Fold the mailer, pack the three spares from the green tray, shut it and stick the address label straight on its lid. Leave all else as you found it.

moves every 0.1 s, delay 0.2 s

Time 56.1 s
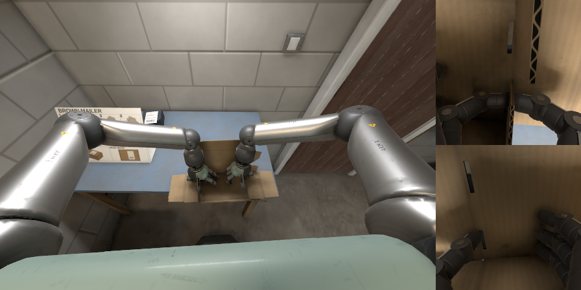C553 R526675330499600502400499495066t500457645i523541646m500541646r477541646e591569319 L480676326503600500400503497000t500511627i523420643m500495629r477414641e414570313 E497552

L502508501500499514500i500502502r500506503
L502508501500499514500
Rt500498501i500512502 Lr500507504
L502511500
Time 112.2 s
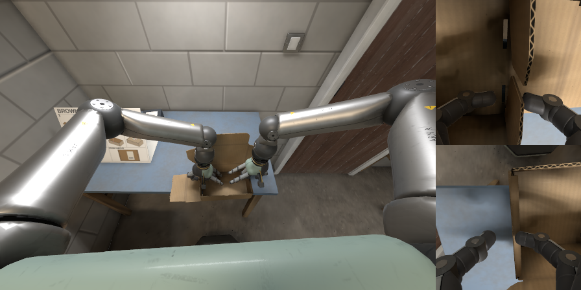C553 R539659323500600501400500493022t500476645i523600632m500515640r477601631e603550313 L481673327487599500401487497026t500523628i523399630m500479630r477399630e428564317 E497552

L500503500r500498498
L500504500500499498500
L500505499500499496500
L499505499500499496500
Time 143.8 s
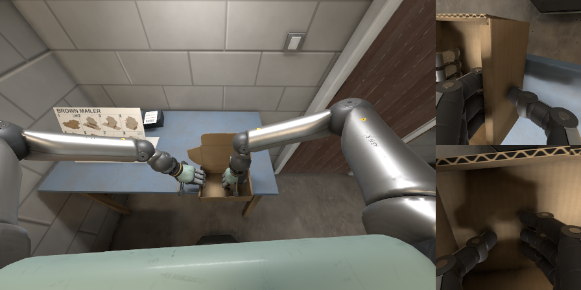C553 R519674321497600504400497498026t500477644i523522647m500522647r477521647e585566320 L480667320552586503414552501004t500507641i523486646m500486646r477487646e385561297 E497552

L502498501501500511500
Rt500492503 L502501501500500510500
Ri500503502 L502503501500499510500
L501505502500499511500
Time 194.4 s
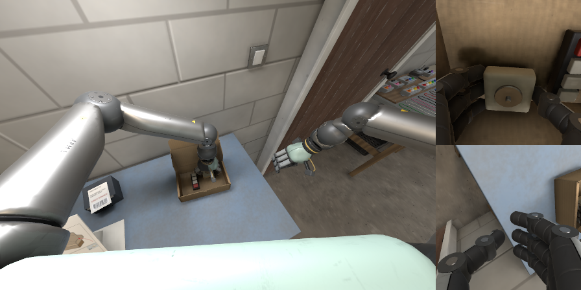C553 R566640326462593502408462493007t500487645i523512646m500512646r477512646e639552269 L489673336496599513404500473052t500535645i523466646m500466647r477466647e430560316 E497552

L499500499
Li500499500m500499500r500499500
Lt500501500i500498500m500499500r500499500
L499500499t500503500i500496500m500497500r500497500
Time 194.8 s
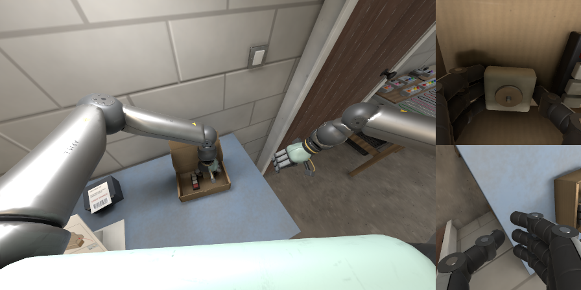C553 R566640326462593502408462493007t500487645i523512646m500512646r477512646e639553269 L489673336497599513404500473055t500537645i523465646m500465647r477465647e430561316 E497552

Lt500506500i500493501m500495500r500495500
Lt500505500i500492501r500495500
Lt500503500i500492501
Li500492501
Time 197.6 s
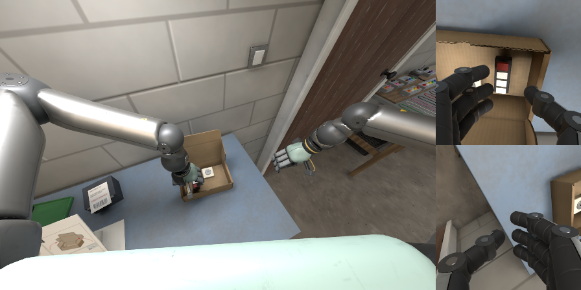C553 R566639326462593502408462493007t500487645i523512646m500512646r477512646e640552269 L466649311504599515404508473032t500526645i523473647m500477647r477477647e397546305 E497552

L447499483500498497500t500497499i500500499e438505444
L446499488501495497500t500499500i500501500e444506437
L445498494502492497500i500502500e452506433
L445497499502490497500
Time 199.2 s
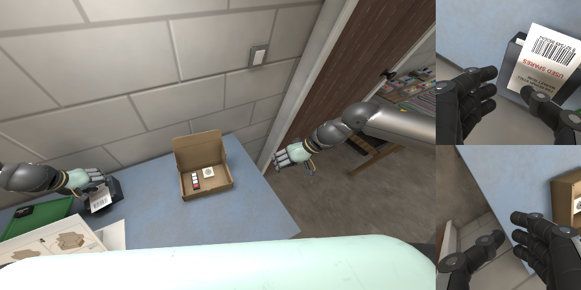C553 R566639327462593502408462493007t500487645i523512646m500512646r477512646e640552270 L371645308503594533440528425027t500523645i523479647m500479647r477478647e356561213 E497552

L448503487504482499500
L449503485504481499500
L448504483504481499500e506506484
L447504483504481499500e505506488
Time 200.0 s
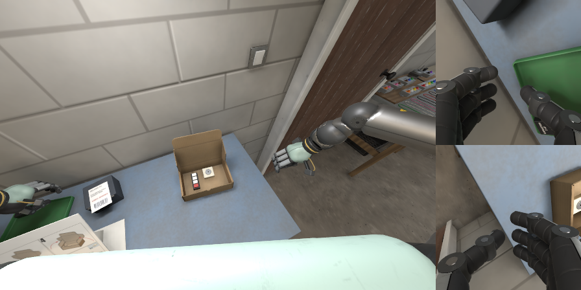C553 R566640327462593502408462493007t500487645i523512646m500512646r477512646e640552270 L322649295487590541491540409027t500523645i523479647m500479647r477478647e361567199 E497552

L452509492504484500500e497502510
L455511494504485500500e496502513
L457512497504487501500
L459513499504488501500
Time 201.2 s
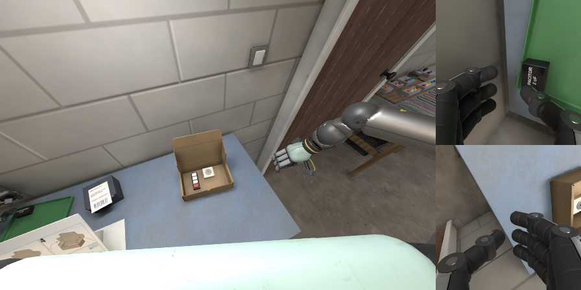C553 R566639327462593502408463493007t500487645i523512646m500512646r477512646e640552270 L286658292471586542525549417027t500523645i523479647m500479647r477478647e357567213 E497552

hold
hold
L502497499
L503497499
hold
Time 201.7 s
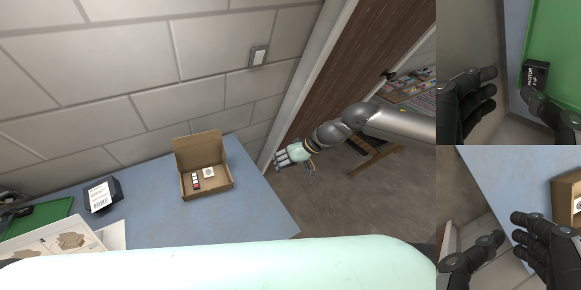C553 R566639327462593502408463493007t500487645i523512646m500512646r477512646e640552270 L286658292470586542525549417027t500523645i523479647m500479647r477478647e357566213 E497552

hold
L498511499498499499500e495488518
L495522498495499498500e492482535
L495522498e493486534
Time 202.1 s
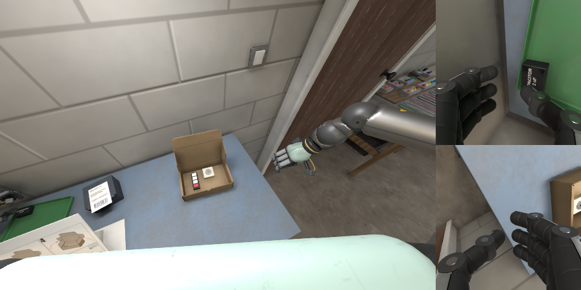C553 R566640327462593502408463493007t500487645i523512646m500512646r477512646e640552271 L286660292471586541526548416027t500523645i523479647m500479647r477478647e356565216 E497552

L499515498e496492520
L506508495498499499500
L512506494497499499500
L514504493496500499500t500508503
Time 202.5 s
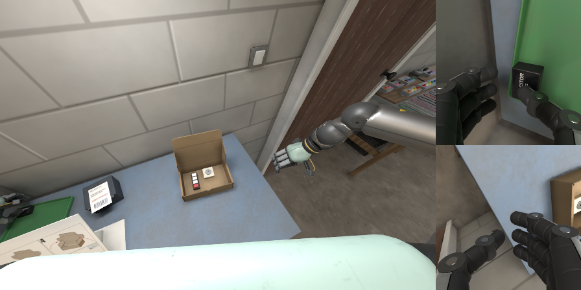C553 R566640327462593502408462493007t500487645i523512646m500512646r477512646e639552270 L285667292472589537527544414020t500516642i523479647m500479647r477478647e354560225 E497552

L515503492496500498500t500511504e500497493
L515503492496499498500t500513505e500495496
L515503491496499498500t500515505e500497495
L515503491496500498500t500517505e500496496
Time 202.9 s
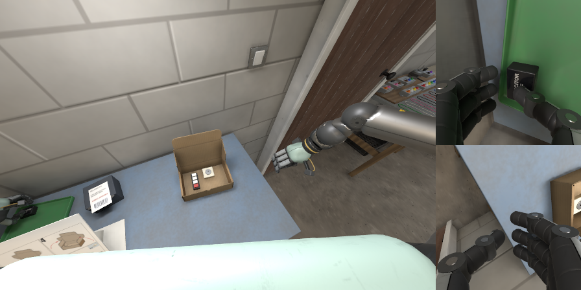C553 R566640327462593502408462493007t500487645i523512646m500512646r477512646e640552270 L291667290474591532528539412019t500515642i523479647m500479647r477478647e355560222 E497552

L514503491496500498500t500518505e500496497
L510504493t500519505e500497498
L504503496t500521505i500499500m500499500r500499500
L501495496499500500500t500526505i500495500m500496500r500496500
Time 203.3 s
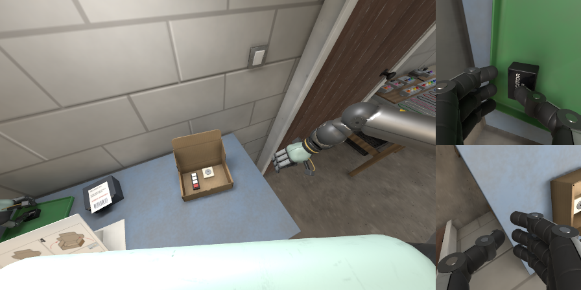C553 R566640327462593502408462493007t500487645i523512646m500512646r477512646e639552270 L296667288475593528529535411021t500517643i523479647m500479647r477478647e355558220 E497552

L500488496498499499500t500530503i500492500m500492500r500492500
L499488495493498497500t500531500i500489500m500490500r500490500
L499489495489498496500t500526497i500489500m500489500r500489500
L501491496487498495500t500501499
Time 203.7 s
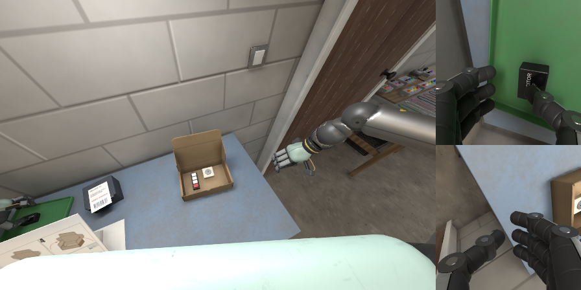C553 R566639327462593502408463493007t500487645i523512646m500512646r477512646e640552270 L296664287477594525531532410047t500538647i523474647m500474647r477474647e355557220 E497552

L501494495486497495500t500490499
L501495495485497495500t500485500
L500495495486497495500
L501496497492498497500
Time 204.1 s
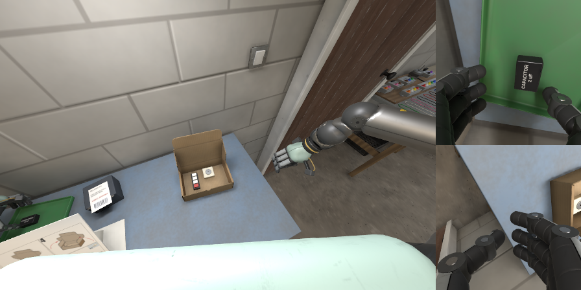C553 R566639327462593502408463493007t500487645i523512646m500512646r477512646e640552270 L296662284483598505536511407063t500546645i523465647m500465647r477465647e355557234 E497552

hold
hold
L501498498500500500500
hold
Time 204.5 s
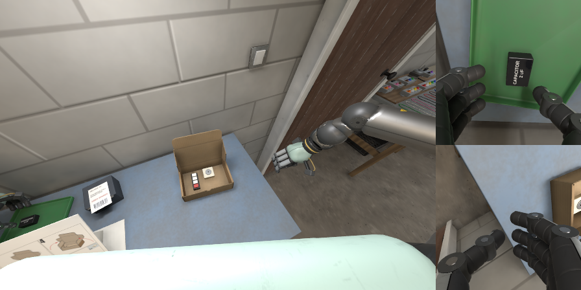C553 R566639327462593502408463493007t500487645i523512646m500512646r477512646e640552270 L297661283487599495538500408056t500538645i523465647m500465647r477465647e355558240 E497552

L501500499
L504507495500501500500
L507514490
L506517489
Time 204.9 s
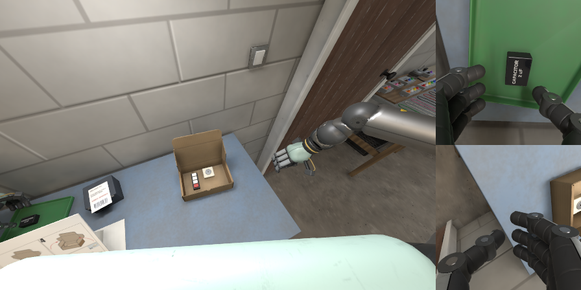C553 R566639327462593502408463493007t500487645i523512646m500512646r477512646e640552270 L297663282487599495538500407056t500538645i523465647m500465647r477465647e355558240 E497552

L504518492
L503517497
L502515500
L501508500
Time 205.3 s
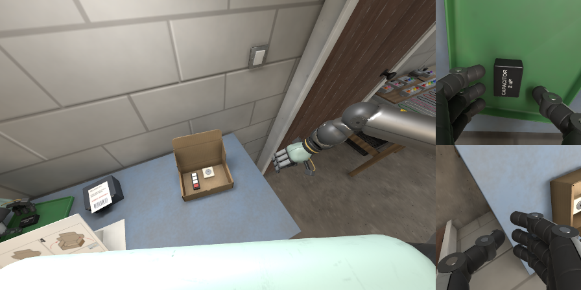C553 R566639327462593502408463493007t500487645i523512646m500512646r477512646e640552270 L299670279487599495537500407056t500538645i523465647m500465647r477465647e355560240 E497552

hold
hold
Lt500498500i500501500m500502500r500502500
Lt500495500i500505500m500505500r500505500
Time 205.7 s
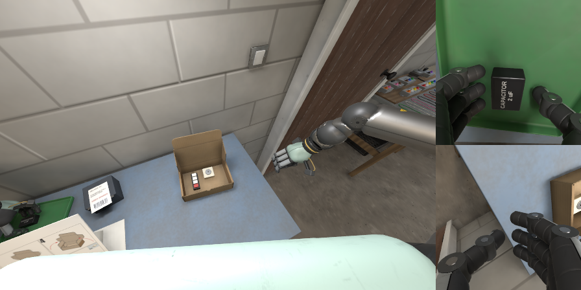C553 R566639327462593502408463493007t500487645i523512646m500512646r477512646e640552270 L299673280488599495537500407056t500538645i523465646m500465647r477465647e355561241 E497552

Lt500491500i500509500m500509500r500509500
Lt500489500i500512500m500511500r500511500
Lt500488500i500511500m500510500r500510500
Lt500495499i500502500m500502500r500502500
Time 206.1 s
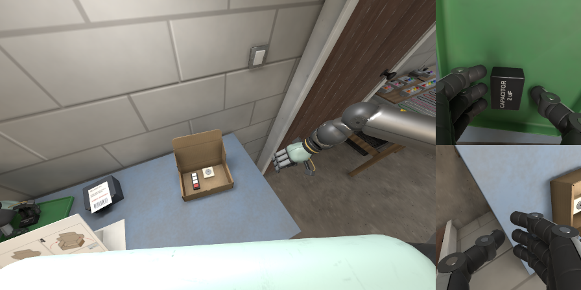C553 R566639327462593502408463493007t500487645i523512646m500512646r477512646e640552270 L299673280487599495537500407042t500532645i523471647m500472647r477472647e355561241 E497552

Lt500492498i500503499m500504499r500504499
Lt500490496i500504498m500505498r500505498
Lt500490497i500505499m500506498r500506498
L501499499i500505499m500506499r500506499
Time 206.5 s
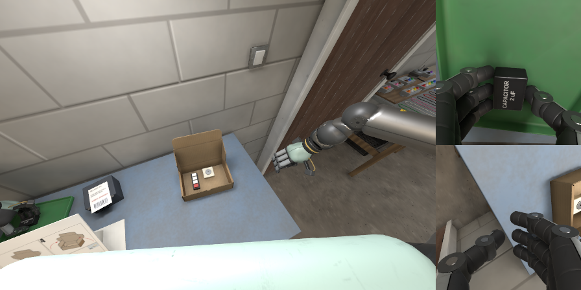C553 R566639327462593502408463493007t500487645i523512646m500512646r477512646e640552270 L299673280487599495537500407033t500526645i523475646m500476647r477476647e355561241 E497552

hold
Li500505499
hold
L501497499
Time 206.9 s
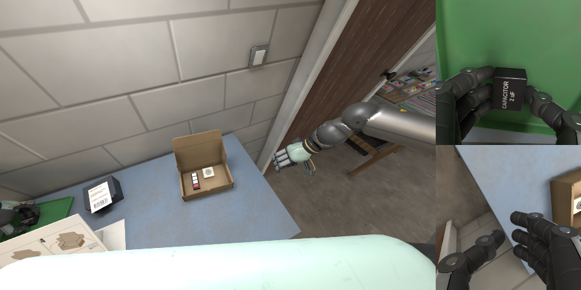C553 R566639327462593502408463493007t500487645i523512646m500512646r477512646e640552270 L299673280487599495537500407032t500526645i523476646m500476647r477477647e355561241 E497552

L501487499500501500500
L503476500501502500500
L511466504503507502500
L520462508506512503500
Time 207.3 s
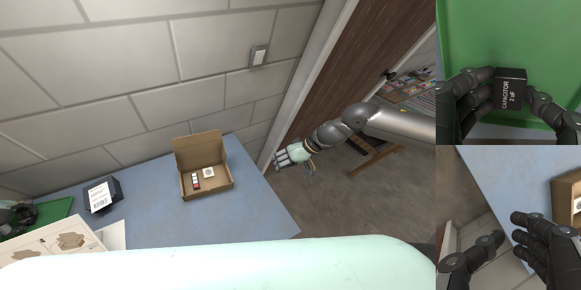C553 R566639327462593502408463493007t500487645i523512646m500512646r477512646e640552270 L300666280487599496535501406032t500526645i523476646m500476647r477477647e355559237 E497552

L528464512507516502500
L533471514506517502500e504501465
L539481516505518501500
L544488518504519500500
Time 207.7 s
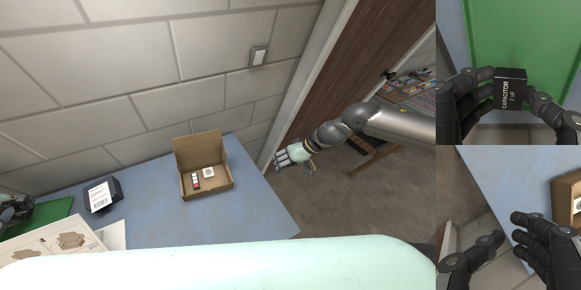C553 R566639327462593502408462493007t500487645i523512646m500512646r477512646e640552270 L309654285483598507515510402032t500526645i523476646m500476647r477477647e355557219 E497552

L547492517503519499500
L547493517503519499500
L548493517503519499500
L548492517503519499500e501502497
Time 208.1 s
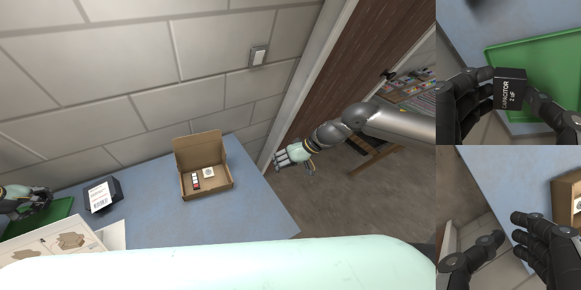C553 R566640327462593502408463493007t500487645i523512646m500512646r477512646e640552270 L329650293487598516487515402032t500526645i523476646m500476647r477477647e356557213 E497552

L547492517503519499500e500503501
L546493517503518499500e499501504
L547494517503518499500e498498509
L549494516503519499500e498498510
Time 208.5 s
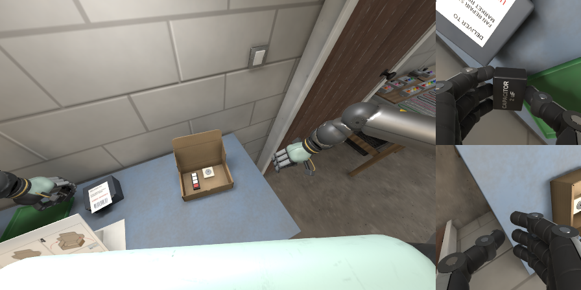C553 R566640327462593502408463493007t500487645i523512646m500512646r477512646e640552270 L350647301493597524460519410032t500526645i523476646m500476647r477477647e356557213 E497552

L552494514502519499500e498500513
L553495510501518500500
L554496507501517500500
L555498504500516500500
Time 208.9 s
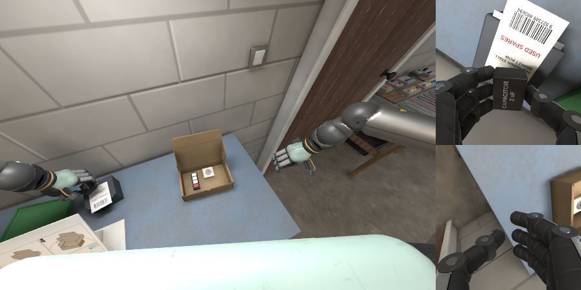C553 R566640327462593502408463493007t500487645i523512646m500512646r477512646e640552270 L372645308500596527437521425032t500526645i523476646m500476647r477477647e355557218 E497552

L555499500499515501500
L554500498498513501500
L554501495498512501500
L554502494498512501500
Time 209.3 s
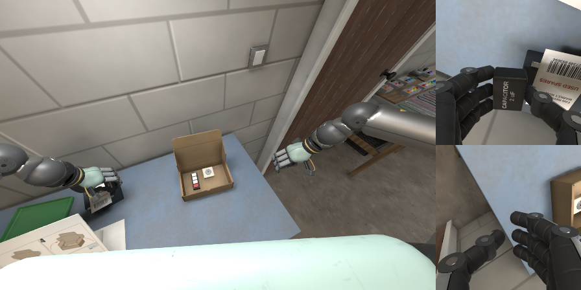C553 R566640327462593502408463493007t500487645i523512646m500512646r477512646e640552270 L398645308505597525421519442032t500526645i523476646m500476647r477477647e354556229 E497552

L555502494498513501500
L554502494497512502500e510497559
L553502494497512502500e516495563
L555501495498512501500e522494567
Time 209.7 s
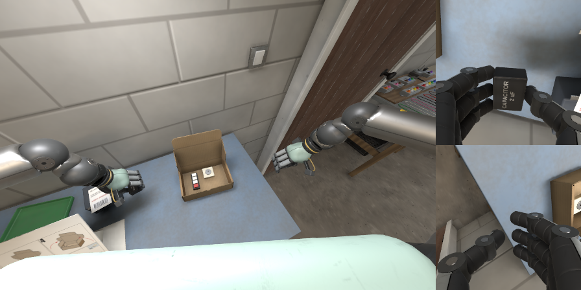C553 R566640327462593502408463493007t500487645i523512646m500512646r477512646e640552270 L419646306507598521412516455032t500526645i523476646m500476647r477477647e357555250 E497552

L555501496498511501500
L553501499498510502500
L553501505498507502500
L552501510499504502500e556490564
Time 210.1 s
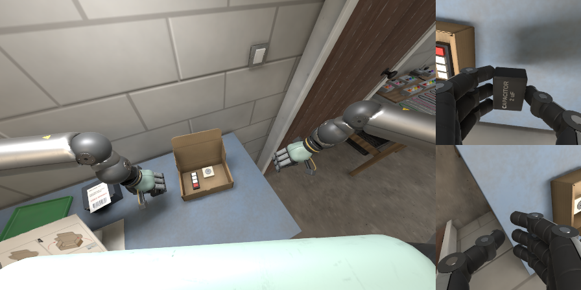C553 R566638327462593502408462493007t500487645i523512646m500512646r477512646e640552269 L446646304508598516405512471032t500526645i523476646m500476647r477477647e369552279 E497552

L551500515500502502500e562487557
L550500517500500503500e562486547
L548500517500500503500e564486538
L548499518500500502500e560490529
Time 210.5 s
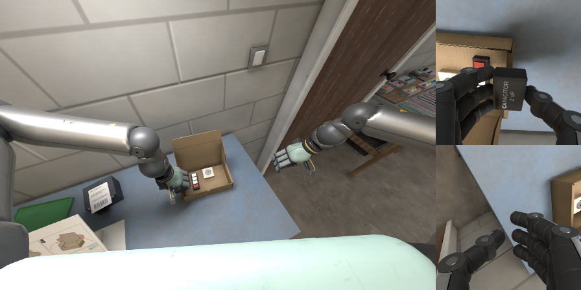C553 R566640326462593502408462493007t500487645i523512646m500512646r477512646e639552269 L465648310504599514404508473032t500526645i523476646m500476647r477477647e394549303 E497552

L548499518500500502500e558489522
L546501516500500502500e558489517
L540506517500499503500e557496512
L530511515500499504500
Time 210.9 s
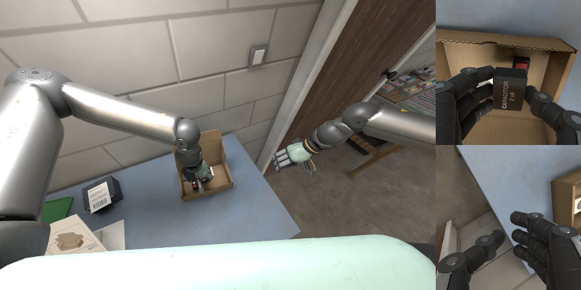C553 R566639326462593502408462493007t500487645i523512646m500512646r477512646e639552269 L486648318500599514404504473032t500526645i523476646m500476647r477477647e421543314 E497552

L516509508t500492498m500507498r500506498
hold
L498499499500500500500
hold
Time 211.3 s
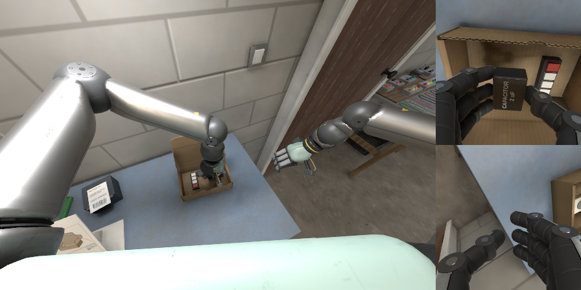C553 R566639326462592502408462493007t500487645i523512646m500512646r477512646e639552269 L494651322496599513404500472032t500526645i523476646m500477646r477477646e432544316 E497552

hold
hold
hold
L498500499
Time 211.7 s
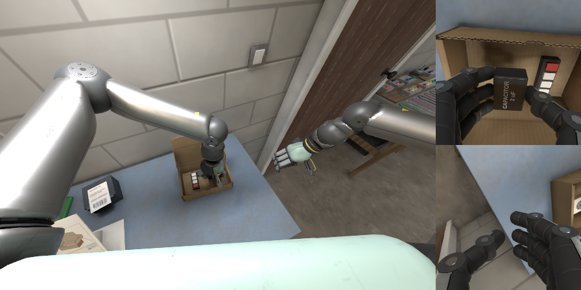C553 R566639326462593502408462493007t500487645i523512646m500512646r477512646e639552269 L495651322496599513404500472032t500526645i523476646m500477646r477477646e433544316 E497552

L497500499
hold
hold
hold
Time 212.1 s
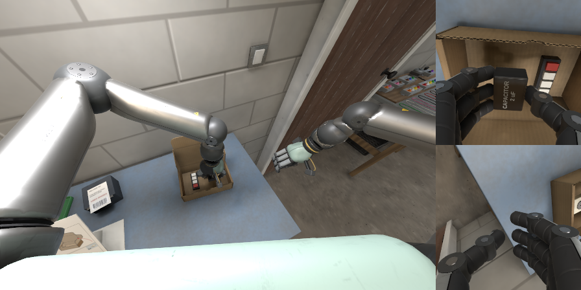C553 R566639326462593502408462493007t500487645i523512646m500512646r477512646e639552269 L494651322496599513404500472032t500526645i523476646m500477646r477477646e432544316 E497552

L499511499
L499523500
L499531500
L499532500
L499528499
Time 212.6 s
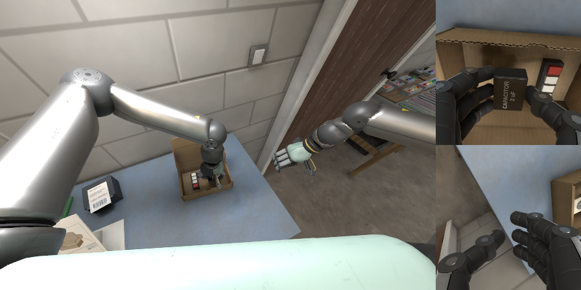C553 R566639326462593502408462493007t500487645i523512646m500512646r477512646e639552269 L494660323496599513404500472032t500526645i523476646m500477646r477477646e434550317 E497552

L499522499e504515500
L499517499e504509500
L499515499t500494499i500503500m500504499r500504499
L499509499t500498500i500501500m500501500r500501500
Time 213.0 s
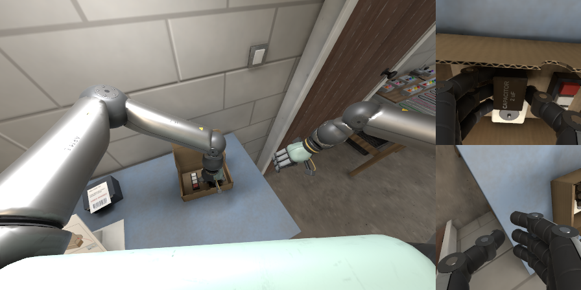C553 R566640326462593502408462493007t500487645i523512646m500512646r477512646e639552269 L494671323496599513404500471032t500526645i523476646m500477646r477477646e435558317 E497552

Lt500501500i500499500m500499500r500499500
hold
Li500498500m500499500r500499500
Lt500501500i500498500m500499500r500499500
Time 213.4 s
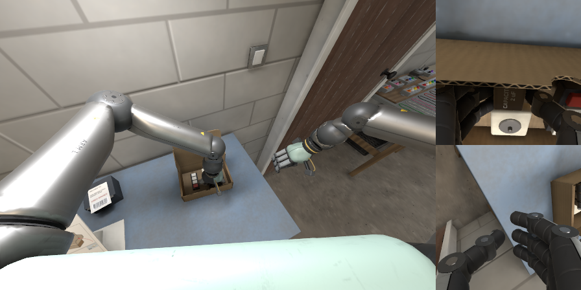C553 R566640326462593502408462493007t500487645i523512646m500512646r477512646e639552269 L494673323496599513404500472035t500528645i523476646m500476647r477476647e436559317 E497552

Lt500503500i500496500m500497500r500497500
Lt500506499i500493500m500494500r500494500
Lt500504500i500492501
Li500493501
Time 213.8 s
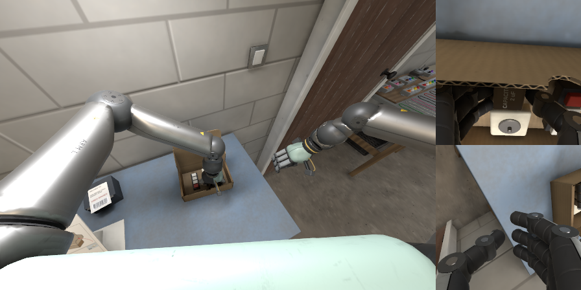C553 R566640326462593502408462493007t500487645i523512646m500512646r477512646e639552269 L494673323496599513404500472039t500530645i523473646m500473647r477473647e436559317 E497552

L500497499i500494501
L500486499
R501499499500501500500t500498500i500502500m500502500r500502500 L499472499i500499500
R510500498500505503500t500495500i500505500m500505500r500505500 L499459499i500502500
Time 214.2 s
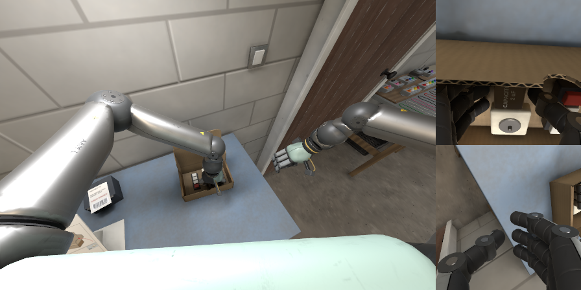C553 R566640326462593502408462493007t500487645i523512646m500512646r477512646e639552269 L494671323496599513404500471046t500533645i523466647m500470647r477470647e435558317 E497552

R521501497499510506500t500491500i500509500m500509500r500508500 L500452498501502500500t500498500i500502500m500502500r500502500e493467499
R528502497498512508500t500489500i500511500m500511500r500511500 L503453496503508500500t500495500i500505500m500505500r500505500e495466498
R530502497498513509500t500488500i500512500m500512500r500512500 L505456495506513499500t500495500i500505500e497466496
R528502498499513508500t500487500i500512500m500512500r500512500 L504463495507515499500t500495500i500505500m500505500r500505500e495473496
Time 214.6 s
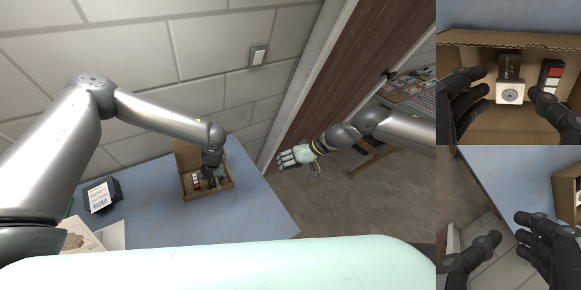C553 R574641326456590506411456504021t500480645i523519646m500519646r477519646e642554260 L495653322497599516403501477043t500532645i523468647m500471647r477471647e433545316 E497552

R524501498499512507500t500487500i500512500m500512500r500512500 L503469495506514499500t500496500i500506500e495479496
R514500498499507504500t500487500i500512500m500512500r500512500 L502482497504509500500i500501500m500501500r500501500e498487498
Rt500487500i500512500m500512500r500512500 L500494499t500494498i500503499m500503499r500503499e502496499
R499499500t500491500 Lt500499500i500502500m500501500r500501500e501500500
